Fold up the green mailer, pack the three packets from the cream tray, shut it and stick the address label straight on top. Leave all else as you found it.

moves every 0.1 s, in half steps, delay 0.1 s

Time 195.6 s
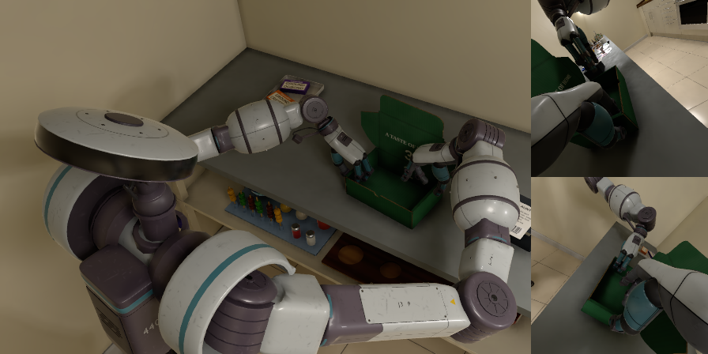C545 R568811534497600502428497569051t522526653i529623655m506572654e566765410 L520833568506600496419507558005t522451651i530428654m506424653e390781559

Rt500502500m500495500 B510539494
Rt500502500m500495500 B510540494
Rt500503500m500496500 B511541494
Rm500497500 B511541494
Rt500503500 B511541494
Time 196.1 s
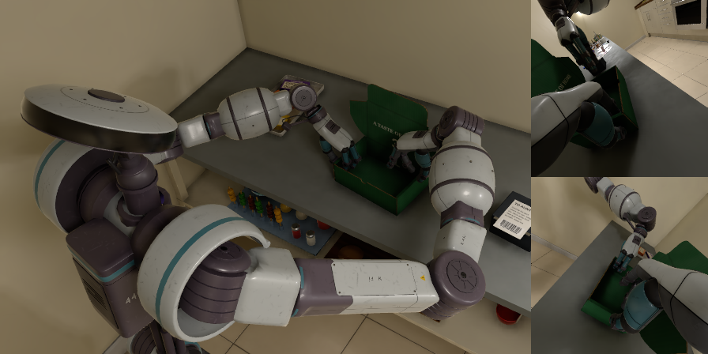C545 R559811549498600502429497571045t522529653i529623655m506565655e555765424 L512833583506600496420507559005t522451651i530428654m506424653e382781577

Rt500503500 B510540494
B510539494
Rt500503500 B509537495
B509535495
Rt500503500 B508532496
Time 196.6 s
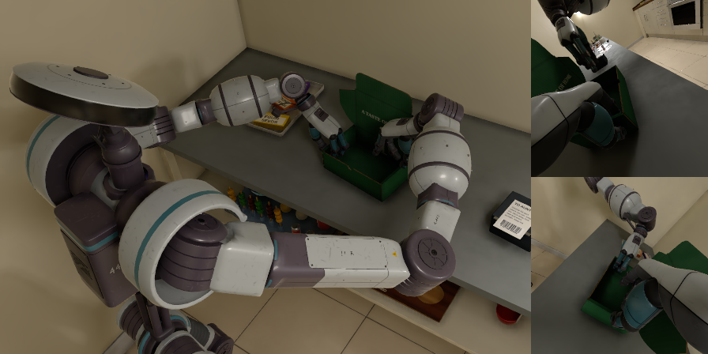C545 R551811563498600502431497572040t522533653i529623655m506564655e544765438 L504833598506600496421507561005t522451651i530428654m506424653e374781594

Rt500503500 B507528496
B506524497
Rt499502500 B505520497
Rt499502500 B504516497
B503511498
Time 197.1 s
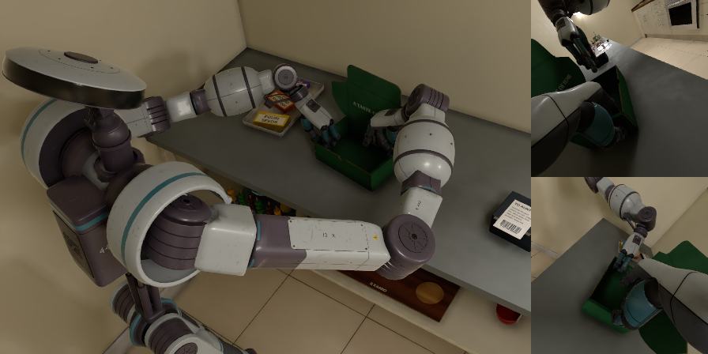C545 R546811572498600502432497573037t521537653i529623655m506564655e538765447 L500833608506600496422507562005t522451651i530428654m506424653e370781605

Rt500502500 B502506499
Rt500502500
Rt500502500
Rt500502500
Rt500502500
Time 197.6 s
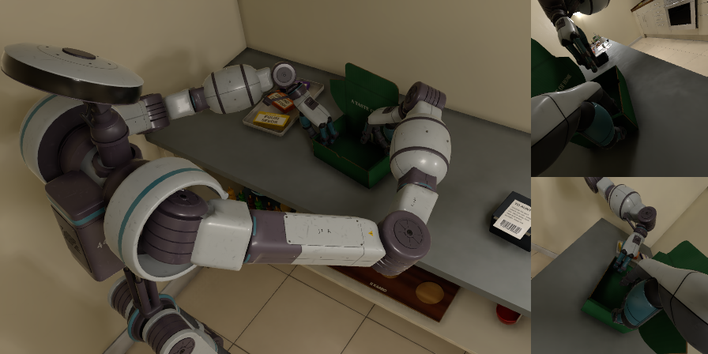C545 R546811573498600502432497573034t521539653i529624655m506564655e537765448 L500833609505600496422507562005t522451651i530429654m506424653e370781606

Rt500502500
Rt500502500
Rt500502500
Rt500502500
Rt500502500
Rt500502500
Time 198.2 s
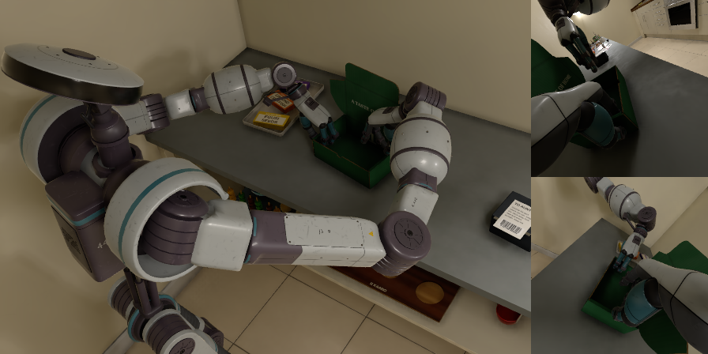C545 R546811573498600502432497573029t522544653i529624655m506564655e537765448 L500833609506600496422507562005t522451651i530428654m506424653e370781606

Rt500502500 L500500500
Rt499502500
Rt499502500
Rt500502500
Rt500502500
Rt500502500
Rt500502500
Rt500502500
Rt500502500
Rt500502500
